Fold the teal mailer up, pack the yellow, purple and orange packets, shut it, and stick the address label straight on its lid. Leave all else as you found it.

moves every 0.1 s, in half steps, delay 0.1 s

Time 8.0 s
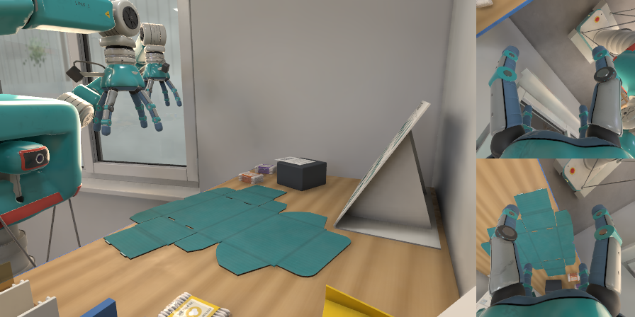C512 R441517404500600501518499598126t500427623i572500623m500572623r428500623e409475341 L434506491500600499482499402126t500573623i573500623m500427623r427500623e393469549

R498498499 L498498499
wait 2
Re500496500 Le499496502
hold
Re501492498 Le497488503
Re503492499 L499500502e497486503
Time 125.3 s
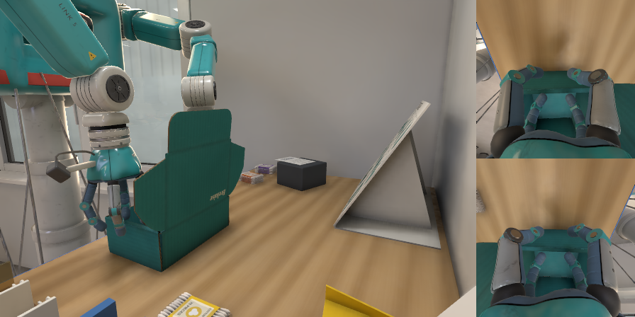C512 R452553362505600499474502596049t500468623i533500623m500530621r467500623e421442330 L480553412502600496597499525049t500533623i533500623m500470622r467500624e471460475

R489454490498526499500m500511503 L504458518503476497500m500488503e515460511
R475446481499548497500t500496500i504500500m500502499r497500500 L508450539503456499500t500503500m500496499e523456533
R459456465499564496500t500495500i505500500m500499497r495500500 L518462573504440501500t500505500i506500500m500499497r494500500e529462558
R456468449501572496500r496500500 L530476601506432502500t500502500i502500500m500503497r498500500e530466580
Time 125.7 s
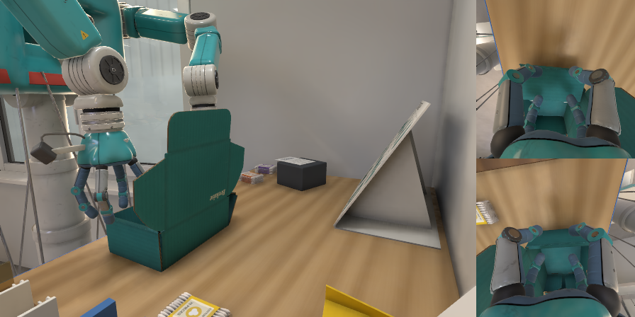C512 R450545359505600497492503600064t500464623i535500623m500541626r465500623e419435326 L482546417504600499591497541064t500536624i536500623m500458626r464500624e475453478

R470472437506574496500t500496500i505500500m500501499r495500500 L536490613506432502500t500509500i509500500m500495498r491500500e526474587
R489472433508574494500t500496500i504500500m500503500r496500500 L538496614506432500500t500503500i504500500m500498499r496500500e519482582
R504474432508574494500i504500500m500503500 L541502617509432499500t500510500i511500500m500490500r489500500e512488578
R520478429506574494500t500496500i504500500m500504500r496500500 L546506621509434497500t500503500i504500500m500497500r496500500e507494578
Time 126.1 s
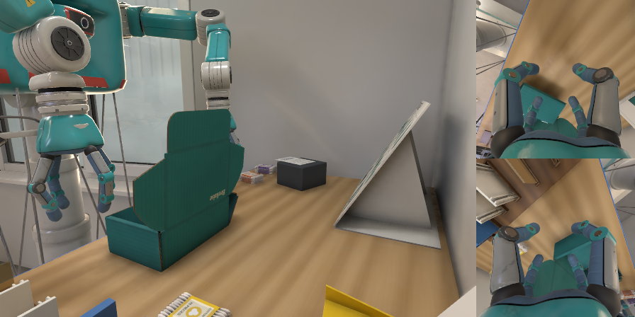C512 R444539347507600498544499590068t500459623i540500623m500540624r460500623e407430315 L489543439502600504560495580072t500543624i542500623m500457624r458500624e480447496

R548486427507568492500t500496500i504500500m500504500r496500500 L548508615509436499500t500510500i511500500m500490500r490500500e502496570
R577494429507560492500i504500500m500504500r496500500 L545510604507442498500t500504499i504500499m500496499r496500499e499498559
R605500438508554490500t500494500i506500500m500506500r494500500 L540510589506462496500t500509499i509500499m500491499r491500499
R621508454507550492500t500496500i504500500m500504500r496500500 L533514578501482496500t500504500i504500500m500495500r495500500
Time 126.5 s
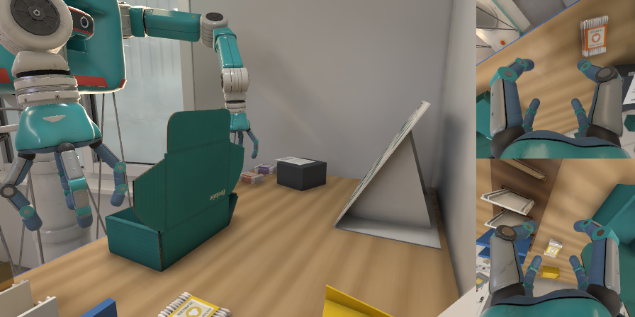C512 R454536331512599499582491557076t500455623i545500623m500544624r456500623e402430311 L499545464500599511517489598088t500551624i551500624m500450624r450500624e481445511

R620518470504540495500t500491500i510500500m500510500r490500500 L530512567499492496500t500506500i506500500m500493500r493500500
R607536483503528497500t500497500i502500500m500502500r498500500 L528516562501494498500t500499500i500500501m500499500r500500499
R579548497499518496500t500492500i508500500m500509500r491500500e553576562 L526516555501494496500t500503500i504500500m500496500r496500500
R551556506496510494500t500498500i502500499m500502499r498500499e538564557 L523518550499494496500t500503500r497500500
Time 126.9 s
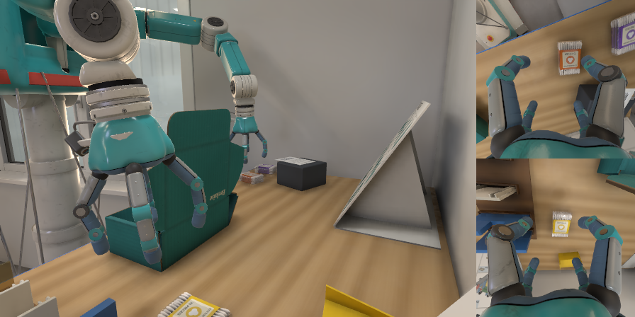C512 R479541324515599499595486529091t500447623i552500623m500552624r448500624e412445319 L506548479501599512507488599099t500556623i556500623m500443623r444500623e479447520

R527548513494504494500t500494500i507500500m500507500r493500500e526550542 L517516537499494496500
R511536512495502496500e514534528 L510512527
R504518508m500504500 L507504511
R499508504
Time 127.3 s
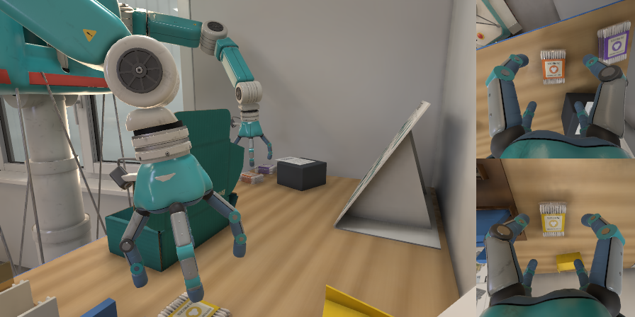C512 R486551325517598496596484524103t500442623i558500623m500558624r442500623e418456329 L510552487503599512503488599105t500559623i559500623m500441623r441500623e478449524

R499498502499500497500
hold
hold
hold
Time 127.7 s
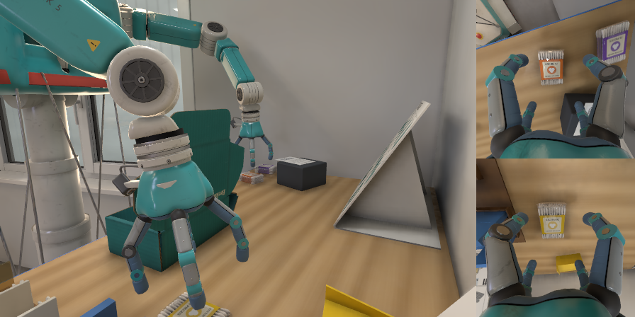C512 R486552326518598495596483524105t500441623i559500624m500559624r441500624e418456329 L511553487503599512503488599105t500559623i559500623m500441623r441500623e478449524

hold
L497496501
R496496501
L497496501
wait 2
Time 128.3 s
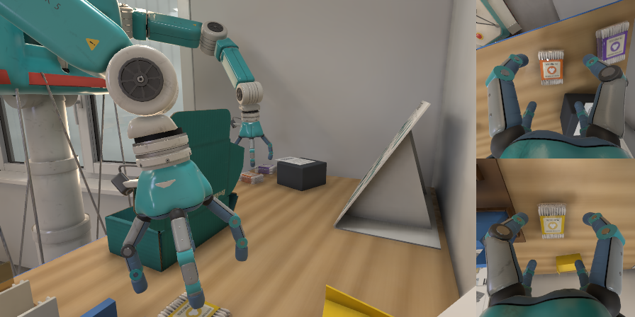C512 R486552326518598495596483524105t500441623i559500624m500559624r441500624e418456329 L510552487503599512503488599105t500559623i559500623m500441623r441500623e478449524

R491476491501498503500t500503500i497500500m500497500r503500500 L491490484496504501500
R479452482503496503500t500505500i495500500m500495500r505500500 L483482463489512503500t500499500i499500500m500501500r501500500
R453434484503490503500t500504500i498500500m500498500r502500500 L471470435482524504500e503484497
R425430496503482505500t500508500i493500500m500493500r507500500 L462466413475532506500t500498500i498500500m500502500r502500500e502484494
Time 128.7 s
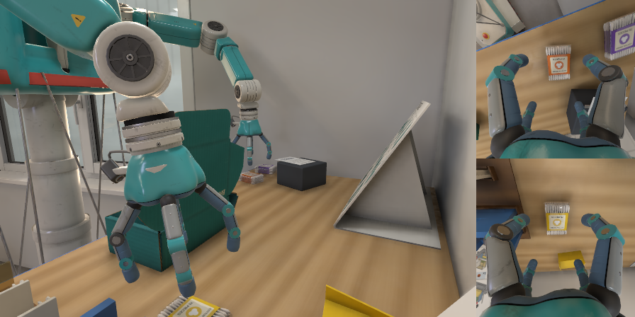C512 R483546323517598497595484526099t500444623i556500623m500556623r444500624e416452325 L508550482502600507509493599104t500559623i559500623m500441623r441500623e478448524

R395442511501472504500t500509500i489500500m500489500r511500500 L460470404470536507500t500495501i495500501m500505501r505500501e503498492
R375464526496464505500t500508500i489500500m500489500r511500500 L462480405470538507500t500499500i499500500m500502500r501500500e503510486
R368486549495452509500t500506500i490500500m500490500r510500500 L463490408472546501500t500497500i495500500m500505500r505500500e502518482
R380492568494440511500t500505500i495500500m500495500r504500500 L466494406470554494500t500503499i501500499m500499499r499500499e501522479
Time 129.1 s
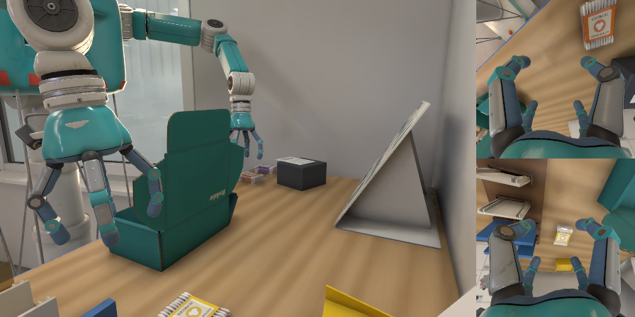C512 R461536327514599498587488547080t500453623i546500624m500546623r454500624e405435312 L500545461497599486536514592098t500556624i556500624m500444624r444500624e479448522

R412500574492434510500t500505500i495500500m500495500r505500500 L468502407469556492500t500501500e498534474
R451504570491430509500t500507500i495500500m500495500r505500500 L472504408469556492500e497536472
R477516570491428508500t500505500i495500500m500495500r505500500 L470508412471556492500i501500500m500499500r499500500
R489526572493426508500t500505500i495500500m500495500r506500500 L472508415472558490500
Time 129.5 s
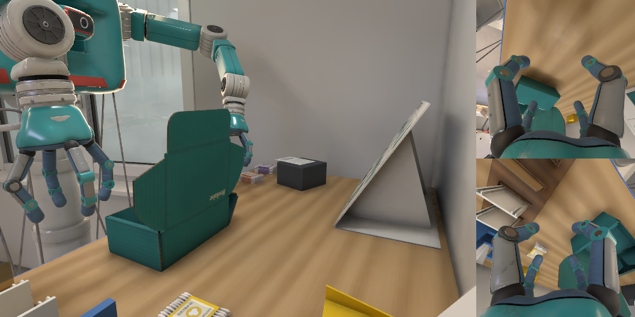C512 R445537342509600498554497584066t500460623i540500624m500540624r460500624e403428312 L494546441492594466571529565100t500557623i556500623m500444623r444500623e479453517

R501530568494426506500t500505500i494500500m500495500r506500500e556518546 L474508422470558490500
R514532564494426504500t500503499i495500499m500495499r505500499e558522553 L475512430470554490500
R532536555496426505500t500507498i490500497m500490497r510500497e558528560 L475518443475540494500
R540540545496432505500t500502499i497500499m500498499r503500499e549534556 L475522454482524498500e485530482
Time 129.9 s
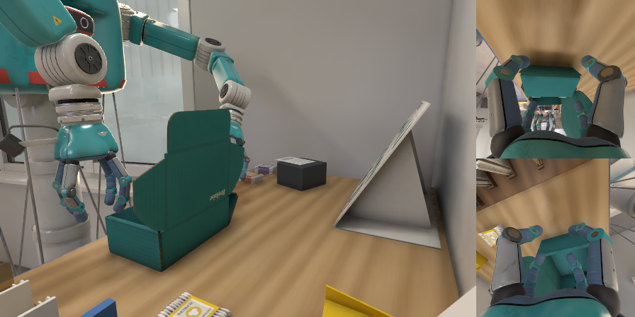C512 R446544356506600497502503600055t500466623i534500623m500534623r466500623e415433321 L488548424481586452591534525100t500557623i557500623m500443623r443500623e476465510

R529538527499454502500t500504500i494500499m500494499r506500499 L482520466489510501500e484538478
R509532509500480500500t500499501i503500501m500502501r497500501e506538508 L487516481495504503500e484534486
R500520500501494498500i503500501m500502501e494530494 L492506493e489516494
R496514501e492524491 Le498504499
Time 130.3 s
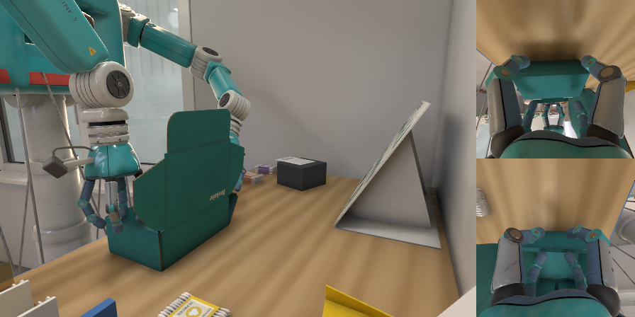C512 R451552361504600497474504597049t500469623i530500622m500530622r470500622e421440329 L485553418477582447592536515100t500557623i557500623m500443623r443500623e473473505

R498506499e497514497
Rm500504502e497508497
hold
Rm500505503r499500501
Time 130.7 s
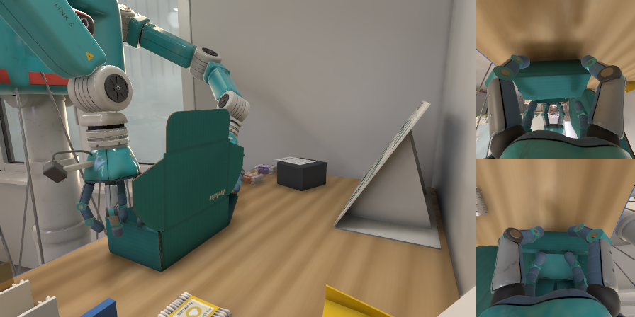C512 R451553361505600498474503596049t500468623i532500623m500530621r468500623e420442328 L485553418477582447592536515100t500557623i557500623m500443623r443500623e473474505

R499504497m500506503 L498498499
Rm500507503 L497502495
Rm500507503 L492506487t500499500i499500500m500501500r501500500
Rm500508503r499500500 L487508477501500498500
L484506467504500495500t500496500i496500500m500504500r504500500
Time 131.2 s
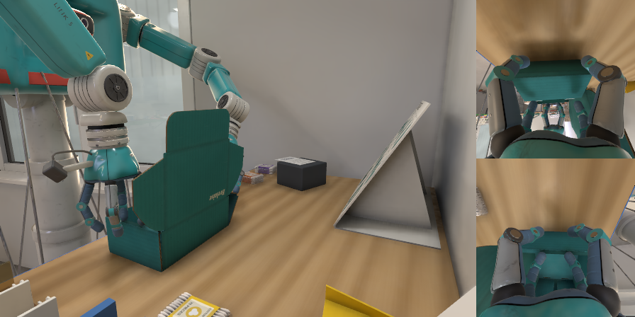C512 R452553361505600498474503596049t500468623i532500623m500530622r468500623e420443328 L484554416477582447592536515100t500556623i557500623m500443623r443500623e472474503

Rm500508503 L481502462511498491500t500496500i494500501m500506501r506500501
Rm500509504 L480502459517498487500t500492500i487500501m500513501r513500501
L484502461521498482500t500487499i480500499m500520499r520500499e505460430
Rm500509504 L487504468525498481500t500487499i480500498m500520498r520500498
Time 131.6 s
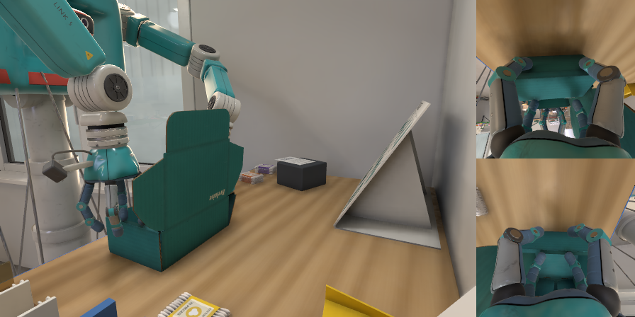C512 R452553361505600498474503596050t500468623i532500623m500531622r467500623e420442327 L480555409482587453594529519089t500552623i551500624m500449624r450500624e472472494

Rm500510503 L492504474528498480500t500487498i480500496m500519496r519500496
L496502482528496478500t500487498i483500496m500514497r514500497
Rm500511503 L502496488530496474500t500502501i506500501m500491501r491500501
L503492491531496470500t500502502i504500502m500489503r491500503
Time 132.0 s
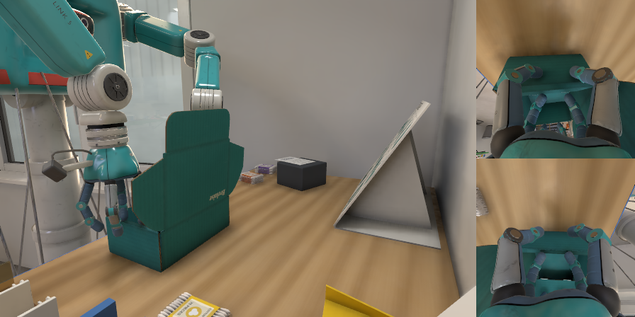C512 R452553361505600498474503596050t500468623i532500623m500531623r467500623e420442327 L479557404497596472596510524050t500535622i534500622m500471621r473500621e471465479

Rm500512503 L506494494527496471500i505500501m500490502
L505500497518496477500t500496500m500502500r502500500
Rm500512503 L506510500508498482500i494500499m500507499r506500499
L504516501501500484500t500492498i486500497m500515497r513500497
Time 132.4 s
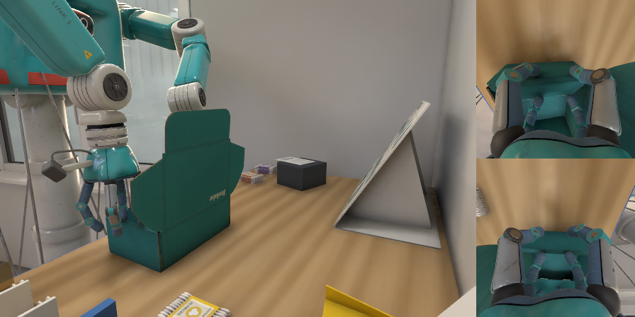C512 R452552361505600499474503596050t500468623i532500623m500531623r467500623e420442327 L480557403516598490595487526062t500537623i539500623m500462623r464500623e467461467

Rm500513503 L501514503496500486500t500488496i479500494m500520494r519500494
L501510503496500488500t500488496m500517494e496498492
Rm500514503 L504508501496500488500t500488497i483500495m500516495r514500495
L504506501496500488500t500491498i486500496r509500497
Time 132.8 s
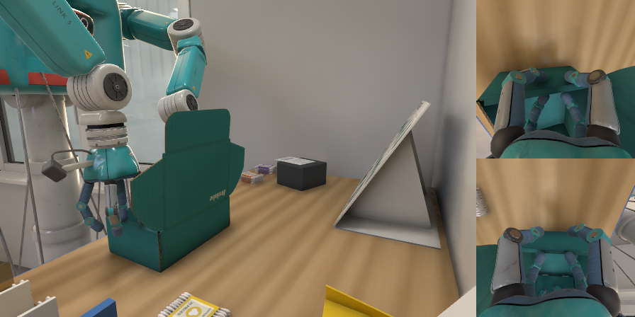C512 R452552361505600498474503596050t500468623i532500623m500531623r467500623e419442327 L481560404527596490593477527034t500525620i525500620m500478619r482500618e465461465

L501506503496500488500t500493499i487500497r507500499
Rm500515502 L502508501496500488500t500493499i488500497m500506500r507500499
L504514499496500488500t500494499i489500497m500505500r508500498
L507518498494500487500t500494498i489500496m500504500r508500497
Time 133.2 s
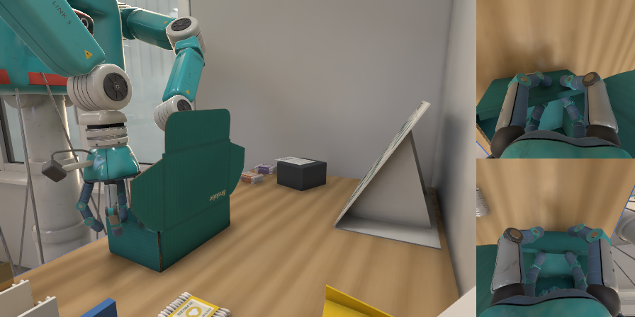C512 R452552361505600498474503596050t500468623i532500623m500531623r467500623e419442327 L483561405536592487591469528016t500517619i517500619m500488617r489500617e465462464

L509518497494500485500m500504499r509500496
Rm500515503 L515516494496500488500
L515516494497500491500
L512516496497500495500t500496499
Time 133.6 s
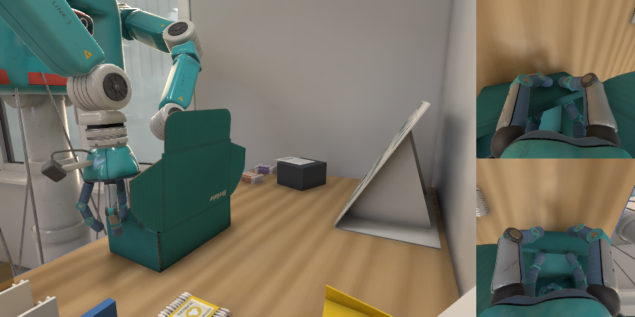C512 R452552361505600498474503596054t500468623i532500623m500534623r467500623e420442327 L485563404545588483587461529013t500516619i515500619m500489618r489500618e463464463

Rm500511502 L507516498t500495499m500506497r508500497
Rm500510502
L504512499500498500500t500495498
Rm500509502
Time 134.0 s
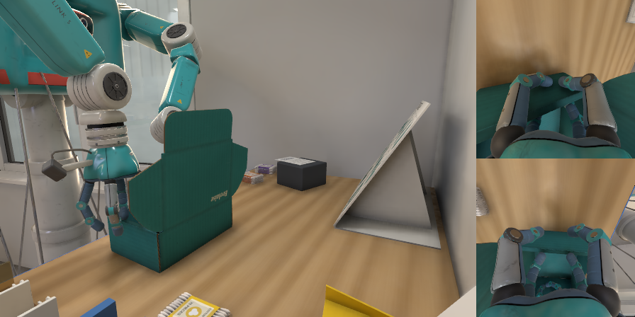C512 R452552361505600498474503597055t500468623i532500623m500536623r467500623e420442327 L486564403547586482586459529013t500515620i516500619m500489618r489500618e462466463

hold
Rm500508502
hold
Rm500507502
Lt500497498i492500497m500504498r506500497
Rm500506502 L504516499t500499499i494500499m500501500r503500499
L504520499502498501500t500500501i497500500m500499501r501500500
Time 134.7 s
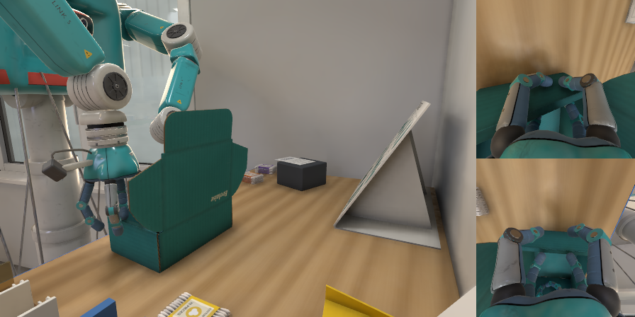C512 R452552361505600499474503597054t500468623i532500623m500535624r467500623e420442327 L486564403548586482586458529013t500516620i516500619m500489618r489500618e462466463

Rm500506502 L502524501t500501501i498500500m500498502r499500501
Rm500505502 L499522502503498499500t500501501i499500500m500498502r499500501
L499518502t500501500m500498501r499500501
L499514502t500502500i500500501m500497501r499500501
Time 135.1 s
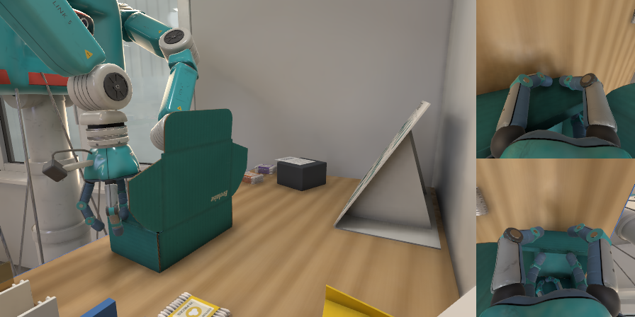C512 R452552361505600499474502596054t500468623i532500623m500535623r467500623e419442327 L486568403548586483586457529017t500517621i516500620m500487620r487500619e460469462

Rm500504502 L499514502r499500501
L499514502t500499500i498500500m500500501r501500500
Lm500501500r501500500
Rm500504502 Li498500499m500501500
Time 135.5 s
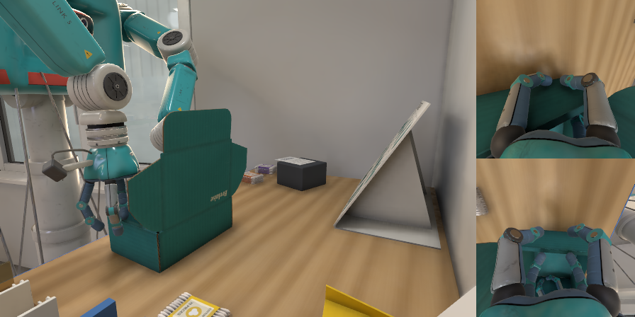C512 R452552361505600499474502596053t500468623i532500623m500534623r467500623e420442327 L486569403547587484586458529019t500518621i516500621m500485621r486500620e459470462

Rm500503502 Lm500501500
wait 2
L500510500
Rm500503501 L500508500496500494500
L502508501494502492500
